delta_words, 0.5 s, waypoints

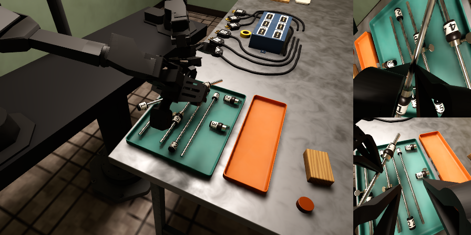R 59 438 498, 48 77 41, 81 -22 -54, 38. L 44 487 598, 14 88 -45, -43 47 77, 9. Camera 587, 2 72 70, 100 -2 0

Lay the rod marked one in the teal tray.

R right 4 down 5 near 5 tipnear 34 ccw 28 tipright 10 L left 23 down 30 away 11 tipaway 9 ccw 26 tipleft 7 close 9
